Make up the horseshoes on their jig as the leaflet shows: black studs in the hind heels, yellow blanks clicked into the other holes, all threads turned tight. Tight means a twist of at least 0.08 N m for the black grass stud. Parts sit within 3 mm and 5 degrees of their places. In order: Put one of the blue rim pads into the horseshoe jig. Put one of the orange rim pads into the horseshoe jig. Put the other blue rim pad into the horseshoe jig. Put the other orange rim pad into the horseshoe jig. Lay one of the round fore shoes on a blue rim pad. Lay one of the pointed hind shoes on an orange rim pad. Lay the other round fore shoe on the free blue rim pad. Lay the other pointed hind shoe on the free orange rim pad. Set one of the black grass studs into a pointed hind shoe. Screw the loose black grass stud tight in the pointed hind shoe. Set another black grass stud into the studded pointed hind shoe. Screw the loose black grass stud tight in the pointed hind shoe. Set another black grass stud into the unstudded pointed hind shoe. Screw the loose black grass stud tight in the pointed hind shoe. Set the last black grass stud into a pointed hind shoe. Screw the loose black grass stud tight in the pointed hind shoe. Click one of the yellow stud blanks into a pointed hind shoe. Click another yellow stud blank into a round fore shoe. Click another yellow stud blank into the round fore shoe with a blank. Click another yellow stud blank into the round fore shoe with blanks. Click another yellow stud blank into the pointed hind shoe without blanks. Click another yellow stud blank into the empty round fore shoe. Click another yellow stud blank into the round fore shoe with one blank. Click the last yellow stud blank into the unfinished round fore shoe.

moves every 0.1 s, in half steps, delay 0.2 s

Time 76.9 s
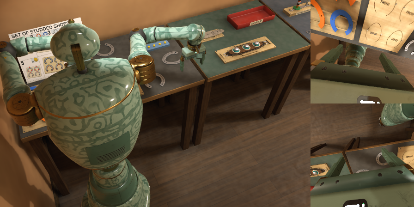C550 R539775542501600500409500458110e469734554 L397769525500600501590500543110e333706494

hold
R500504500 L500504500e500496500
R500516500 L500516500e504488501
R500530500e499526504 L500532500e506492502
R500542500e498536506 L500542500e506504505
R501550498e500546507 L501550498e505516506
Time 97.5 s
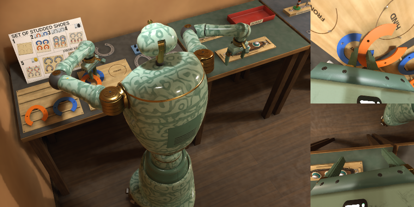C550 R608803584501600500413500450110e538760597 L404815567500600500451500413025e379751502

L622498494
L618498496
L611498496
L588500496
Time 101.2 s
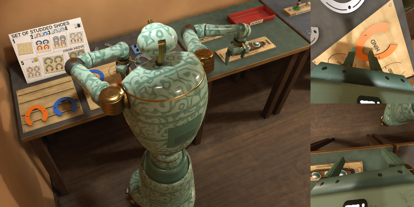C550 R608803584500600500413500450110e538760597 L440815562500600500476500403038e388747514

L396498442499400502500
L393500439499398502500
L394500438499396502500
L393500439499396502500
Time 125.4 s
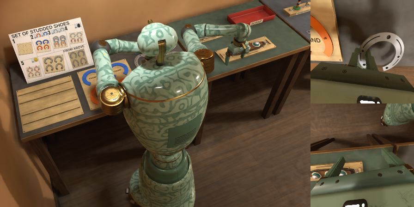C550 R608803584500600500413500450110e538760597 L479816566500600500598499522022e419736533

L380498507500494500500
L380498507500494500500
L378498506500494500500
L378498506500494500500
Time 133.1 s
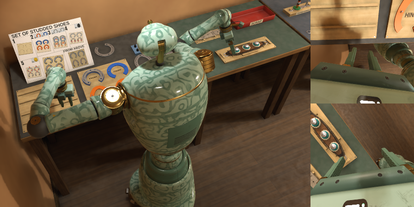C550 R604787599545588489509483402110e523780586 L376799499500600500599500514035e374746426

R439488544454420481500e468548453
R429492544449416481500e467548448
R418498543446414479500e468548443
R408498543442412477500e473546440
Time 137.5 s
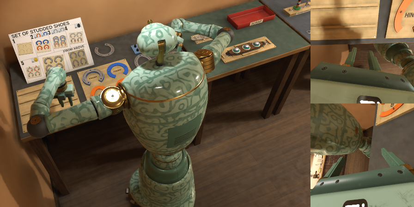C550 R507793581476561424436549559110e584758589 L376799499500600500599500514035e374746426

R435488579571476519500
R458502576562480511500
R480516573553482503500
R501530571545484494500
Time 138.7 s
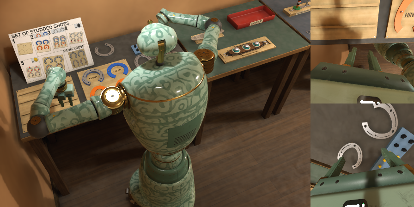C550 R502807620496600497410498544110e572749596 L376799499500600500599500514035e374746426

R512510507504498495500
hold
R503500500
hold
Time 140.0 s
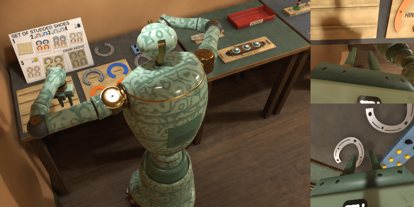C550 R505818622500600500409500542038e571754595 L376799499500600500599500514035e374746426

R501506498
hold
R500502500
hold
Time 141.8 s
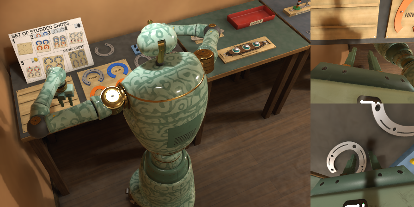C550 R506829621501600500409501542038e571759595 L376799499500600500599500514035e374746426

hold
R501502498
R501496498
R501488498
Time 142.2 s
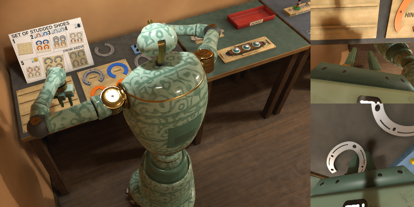C550 R506829621501600500409501542021e571759595 L376799499500600500599500514035e374746426

R493466492500506500500
R480440483500516500500
R460432463500532500500
R436446442498550499500
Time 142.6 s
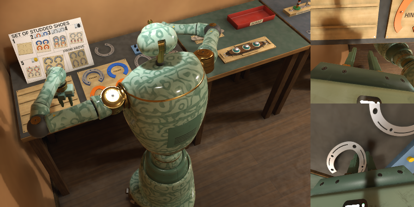C550 R504823619500600500412500547021e571756595 L376799499500600500599500514035e374746426

R418466426498564499500
R410484417498572499500
R407496415500574500500
R406498412500576500500
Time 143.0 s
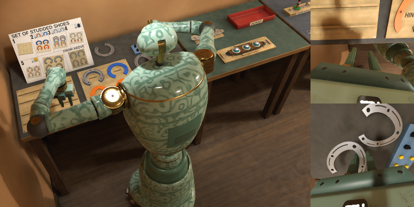C550 R486815602501600500447501585021e560756597 L376799499500600500599500514035e374746426

R406498412498576499500
R405498413498576499500
R407498415498576499500
R408498416499574502500
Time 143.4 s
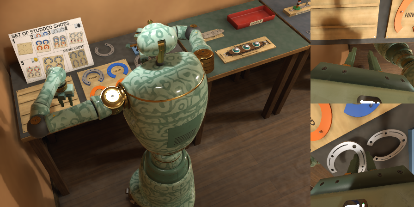C550 R468815586501600499495501600021e539763596 L376799499500600500599500514035e374746426

R421498425499564502500e412510474
R439498441499550502500e431496478
R460502463497534500500e455498484
R480508483497516500500
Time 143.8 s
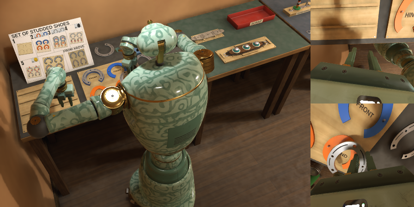C550 R450816569500600499545500589021e520765591 L375799499500600500599500514035e374746426

R494512495
R500508500
R501504498
hold
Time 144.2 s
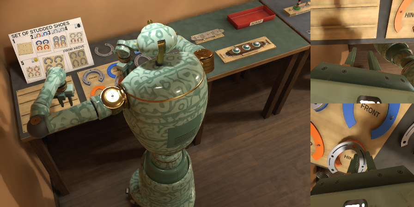C550 R448818568501600499549501587021e517766589 L376799499500600500599500514035e374746426

R501500498
hold
hold
hold
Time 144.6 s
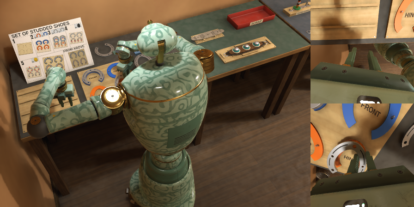C550 R448819568500600499548501588021e517767589 L376799499500600500599500514035e374746426

hold
R500498500
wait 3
R501496498
hold
R502494497
hold
R501496498
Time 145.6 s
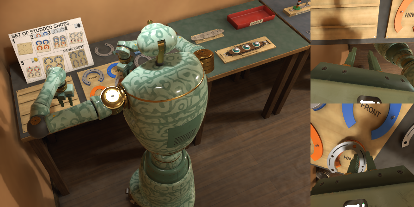C550 R449819567500600499548501588021e517767589 L376799499500600500599500514035e374746426

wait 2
R502498497499502502500
R506502495
R506514495500502500500
R505526496e503502500
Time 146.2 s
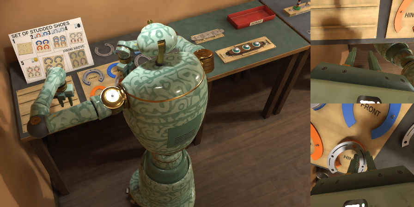C550 R449819567500600499549501587021e518767589 L376799499500600500599500514035e374746426

R502524497e502500501
R501514498
hold
hold
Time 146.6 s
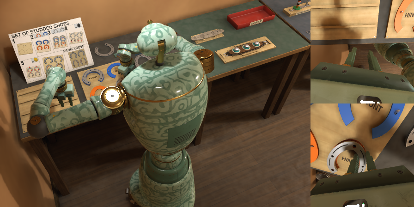C550 R450824566500600499550501587021e518768589 L376799499500600500599500514035e374746426

hold
R501500498500500500514
hold
hold
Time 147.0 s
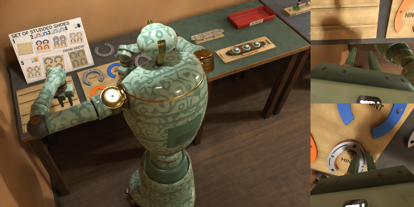C550 R450825566500600499550500587027e518769589 L376799499500600500599500514035e374746426

hold
R500494500
R500486500
R501466498
R501442498
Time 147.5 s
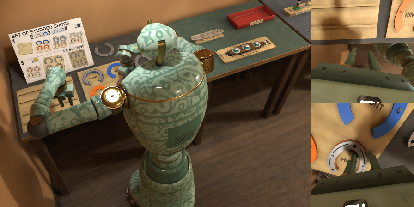C550 R450824567500600499550501587035e518768589 L376799499500600500599500514035e374746426

R501436498
R500450500
R502474501
R500498500
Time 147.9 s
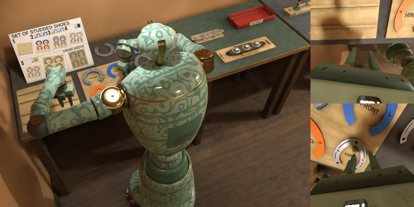C550 R450812566500600499550501587035e518761591 L376799499500600500599500514035e374746426

R501510498
hold
hold
hold
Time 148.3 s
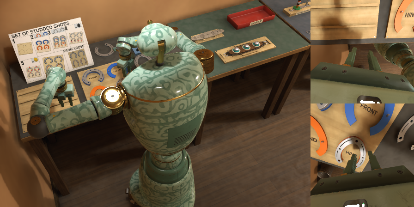C550 R450812566500600499550501587035e518761591 L376799499500600500599500514035e374746426

hold
hold
R500500500
hold
R500500500
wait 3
B499498507
B498496518
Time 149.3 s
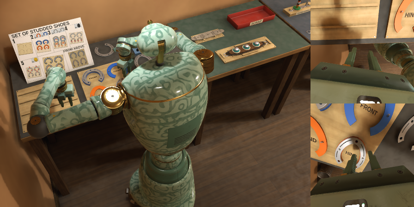C550 R450812567500600499550501587035e518761591 L376799499500600500599500514035e374746426

B496492531
B495489543
B494487554
B493485562
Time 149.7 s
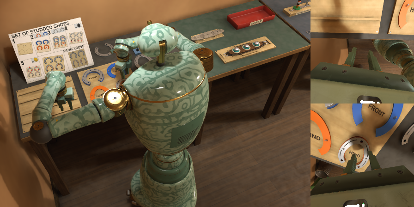C550 R445812562501600499542501591035e511761592 L377799488500600500598500522035e382746415

B492482569
B492481574
B492481576
B492481575
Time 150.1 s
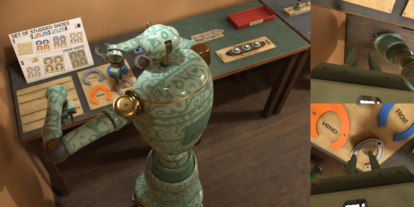C550 R436812547501600499520501598035e495761592 L387799459500600500590500544035e405746393

B492482573
B493483568
B493484561
B494487551
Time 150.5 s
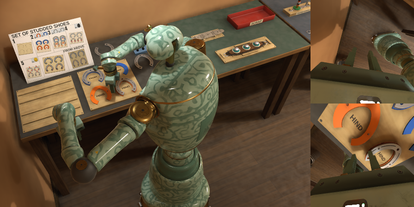C550 R431812533501600499501501600035e478761588 L400799438500600501580500560035e433746374

B495490541
B497493529
B498496516
hold
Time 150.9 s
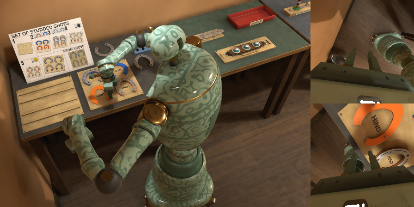C550 R429812524501600500487500599035e469761584 L411799425500600501571500571035e452746366

hold
hold
hold
hold
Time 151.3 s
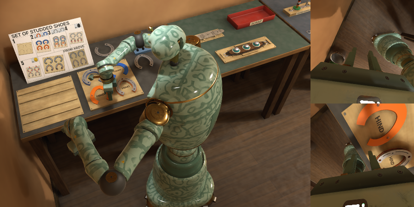C550 R429812523501600499487501599035e468761584 L411799425500600500571500571035e454746366

R500500507500504500503
R498500519500512500500
R495498544500532500500
R491498571500552500500
R488500599500568500500
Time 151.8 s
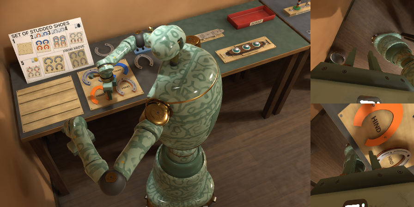C550 R428812530501600499504501600038e470761587 L411799424500600500571500571035e453746366

R487500613500580500500
R485498619500586500500
R484498621502586501500
R487500620500586500500
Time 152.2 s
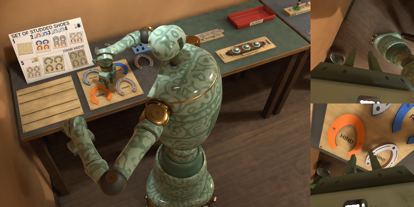C550 R424812555500600499560501580038e480763599 L411799425500600500571500571035e454746366

R486500622501586498500
R484498621501586498500
R485500619502584501500
R485500619502584501500e518484519
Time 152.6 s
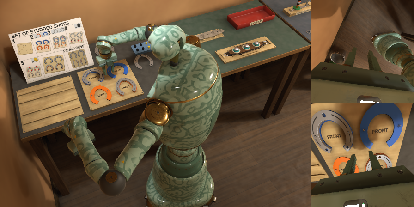C550 R421812577500600499594500535038e487764606 L411799425500600500571500571035e454746366

R484498621500586500500e509478512
R484498621500586500500
R485500619501586498500
R485506616503582500500e475482486
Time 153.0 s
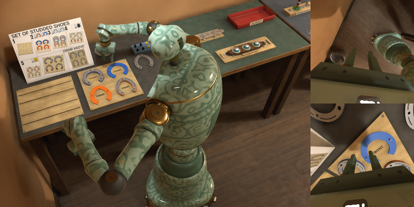C550 R417812604500600499596500471038e490761608 L411799425500600500571500571035e454746366

R484512608503576500500
R488526586502560501500
R491538556502542501500
R497534528503522500500
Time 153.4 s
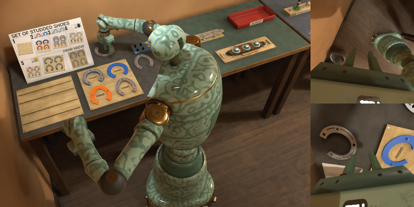C550 R414815627500600499565499424038e482758602 L411799425500600500571500571035e454746366

R498520509
R497512500502500501500
R498506499
R498502499
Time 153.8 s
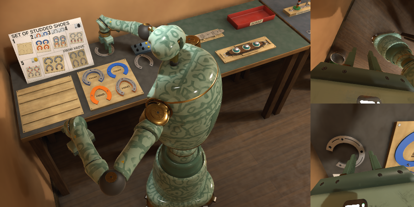C550 R414821630500600500557500418038e478759598 L411799425500600500571500571035e453746366

hold
R498500499
hold
R501500498
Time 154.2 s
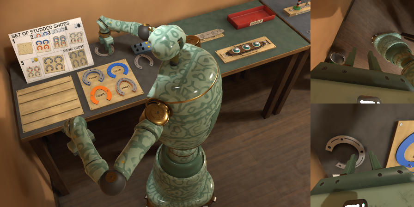C550 R413821631500600500557500418038e477759597 L411799425500600500571500571035e453746366

hold
hold
hold
R502504501
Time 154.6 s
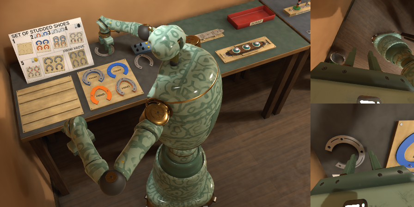C550 R414822630500600500557500418038e478759598 L411799425500600500571500571035e453746366

R500512503
R500526503
R500536500
R501530498
R503518500
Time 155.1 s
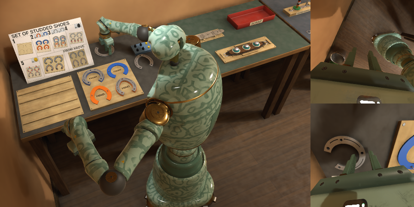C550 R414826631500600500557500418038e474760593 L411799425500600500571500571035e453746366

R503508500e502506501
hold
hold
hold
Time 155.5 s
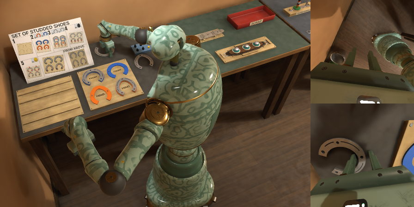C550 R414829631500600500558500418038e474761592 L411799425500600500571500571035e453746366

R500500500500500500462
hold
hold
hold
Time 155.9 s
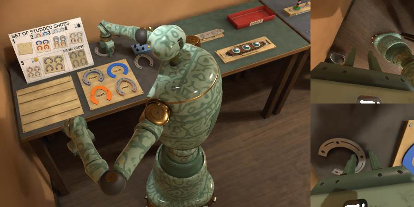C550 R414829631500600500557500418021e473761592 L411799425500600500571500571035e453746366

R500496500
R499488502
R500472503500496500500
R509454502502486501500
R519444502502478501500
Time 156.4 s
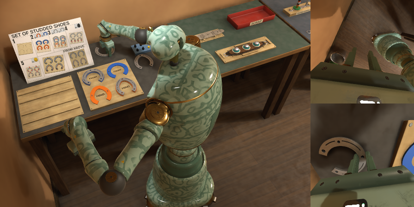C550 R414827631501600499558499419021e474760593 L411799425500600500571500571035e453746366

R540450500502456501500
R554458495500430500500
R566474489500412500500
R564488485499402502500
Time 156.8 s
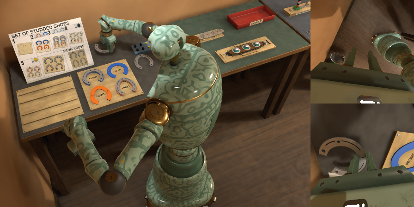C550 R421817631501600500582500442021e490760609 L411799425500600500571500571035e453746366

R554496481500398500500
R544496478500396500500
R533494472502396501500
R524496468502398501500
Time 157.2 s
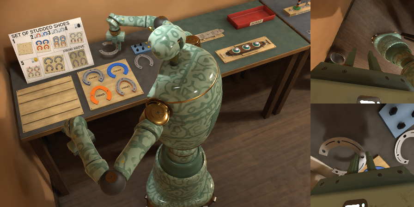C550 R432816627501600500600499504021e504758617 L411799425500600500571500571035e454746366

R510496463500398500500
R500496460499396502500
R489496454499398502500
R482496451499400502500
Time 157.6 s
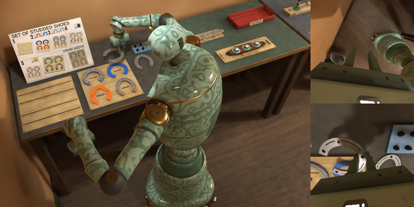C550 R436816619501600500560499580021e508756619 L411799425500600500571500571035e453746366

R471496446500400500500
R464496445500404500500
R463496452499422502500
R470498463497442500500
